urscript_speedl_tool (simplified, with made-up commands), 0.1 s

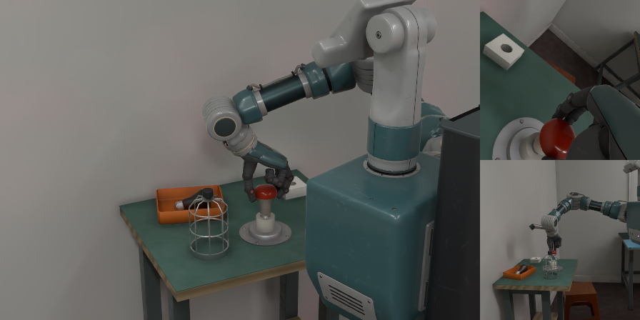R 45 765 1515, 0 100 0, 91 0 43, 41, tips 16 18 124, 24 75 125, 6 75 125, -10 43 56, -22 42 51. Camera 862, 0 41 91, 100 1 0

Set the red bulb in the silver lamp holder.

speedl(in_tool([0.000, 0.001, 0.000, 0.00, 0.00, -0.18]), a=5)
rq_move(146)
set_thumb([0.000, -0.022, 0.000])
set_index([-0.001, 0.021, 0.001])
set_middle([0.000, 0.021, 0.001])
set_ring([0.000, 0.000, 0.000])
set_little([0.000, 0.000, 0.000])
